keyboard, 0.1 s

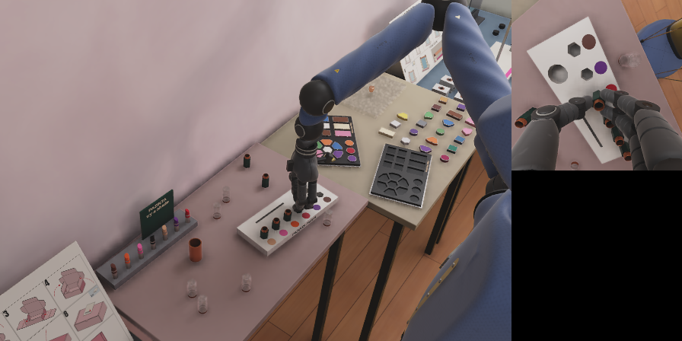R 177 1149 1172, -1 100 -4, 28 -3 -96, 10, tips 0 -17 177, 15 15 178, -15 16 178. Camera 1211, 3 66 75, 100 -4 0

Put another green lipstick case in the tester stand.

> d1 f2 w1 x10
